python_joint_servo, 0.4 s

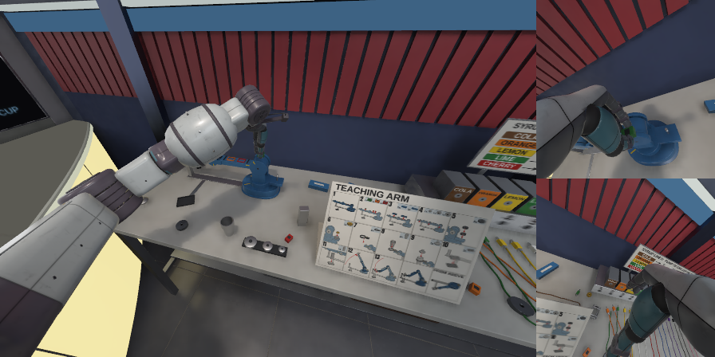R joints 94 105 -55 120 76 -80 48, 490 -621 1255, 0 0 -100, 86 -50 0, 119, tips 21 -14 152, 30 130 154, 6 130 154. L joints 90 28 -59 93 39 -92 57, 841 73 1095, -1 0 -100, -99 -12 1, 15, tips 22 -40 153, 30 -75 155, 6 -77 154. Torso joints 500. Base. Head 3 39. Camera 188 4 1480, 78 4 -63, 5 -100 0
right.servo_j([1.649, 1.834, -0.957, 2.101, 1.335, -1.388, 0.830])
right.gripper.move(0.119)
right.move_thumb(0.021, -0.014, 0.152)
right.move_index(0.030, 0.130, 0.154)
right.move_middle(0.006, 0.130, 0.154)
left.servo_j([1.565, 0.488, -1.034, 1.621, 0.686, -1.610, 0.993])
left.gripper.move(0.015)
left.move_thumb(0.022, -0.040, 0.153)
left.move_index(0.030, -0.075, 0.155)
left.move_middle(0.006, -0.077, 0.154)
torso.move(0.500)
base.move(0.000, 0.000, 0.000)
head.move(0.053, 0.681)

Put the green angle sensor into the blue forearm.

right.servo_j([1.648, 1.833, -0.957, 2.101, 1.334, -1.389, 0.830])
right.move_middle(0.006, 0.130, 0.155)
left.servo_j([1.562, 0.611, -0.980, 1.547, 0.794, -1.469, 0.762])
left.gripper.move(0.000)
left.move_thumb(0.024, -0.054, 0.149)
left.move_index(0.029, -0.065, 0.152)
left.move_middle(0.006, -0.074, 0.153)
